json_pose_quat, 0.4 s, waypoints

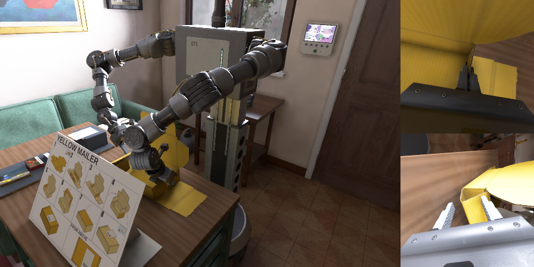R 417 -188 49, 4 82 -57, 4 57 82, 62. L 447 77 32, -60 0 -80, 0 100 0, 3. Base. Camera 997 585 629, -73 -51 -46, -58 81 4
{"right": {"position": [0.417, -0.188, 0.049], "rotation": [0.009, 0.025, 0.885, 0.464], "gripper": 0.062}, "left": {"position": [0.447, 0.077, 0.032], "rotation": [0.313, -0.001, -0.950, 0.001], "gripper": 0.003}, "base": [0.000, 0.000, 0.000]}

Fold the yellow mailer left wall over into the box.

{"right": {"position": [0.419, -0.157, 0.075], "rotation": [-0.086, 0.024, 0.902, 0.422], "gripper": 0.045}, "left": {"position": [0.447, 0.075, 0.029], "rotation": [0.310, -0.001, -0.951, 0.004], "gripper": 0.004}}
